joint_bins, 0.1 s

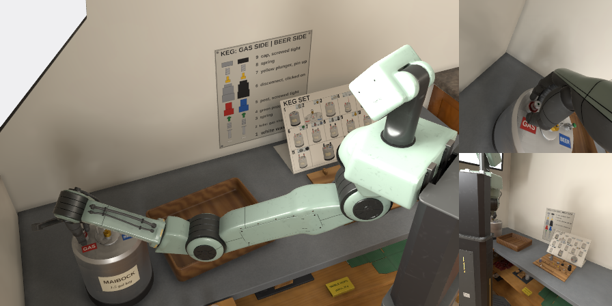R joints -39 61 55 -36 -102 62, 733 382 1026, 0 0 -100, 82 -58 0, 31, tips 19 30 149, 31 81 150, 8 80 150, -13 49 72. Torso joints 590. Base. Camera -234 819 2115, 51 -58 -64, -76 -64 -3

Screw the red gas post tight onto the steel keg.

131 119 146 140 135 99 68 128 128 128 128 128 128 128 128 128 128 128 129 128 128 128 128
